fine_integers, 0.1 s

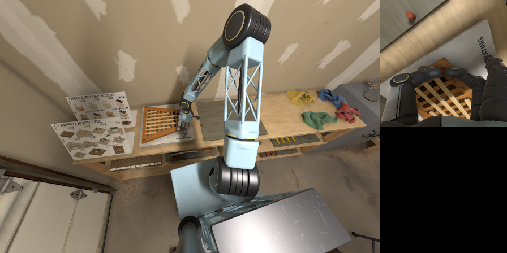R 570 49 62, 1 -1 -100, -74 67 -1, 6, tips 0 -16 157, 30 100 174, 0 13 158, -30 95 176. Base. Head -16 57. Camera 5 184 930, 52 -15 -84, -27 -96 0
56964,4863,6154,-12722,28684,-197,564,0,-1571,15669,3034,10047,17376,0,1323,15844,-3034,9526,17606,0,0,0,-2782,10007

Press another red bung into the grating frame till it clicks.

56872,4896,5308,-12745,28714,-155,0,0,-672,15219,3034,9708,17513,0,-128,15144,-3034,9529,17586,-3,0,1,-2775,10007
